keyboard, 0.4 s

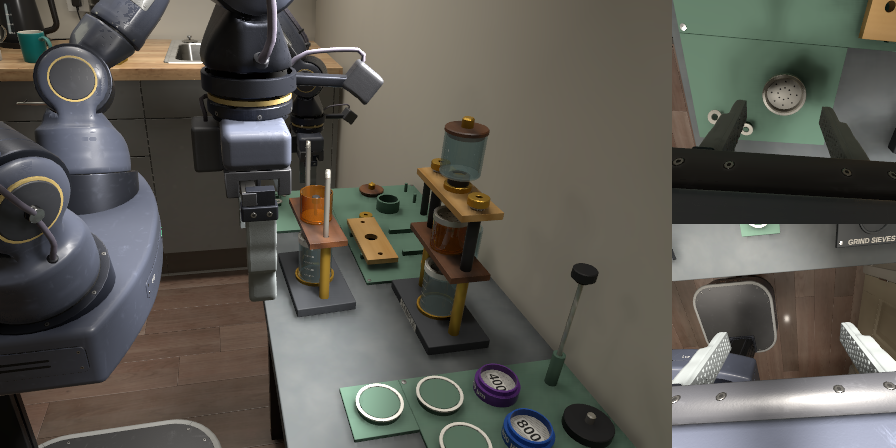R -61 231 386, 0 100 0, 22 0 -97, 110. L -43 436 984, 0 100 0, 21 0 -98, 72. Base. Camera 503, 2 47 88, 100 -4 0

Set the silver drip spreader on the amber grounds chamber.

L> f32 s1
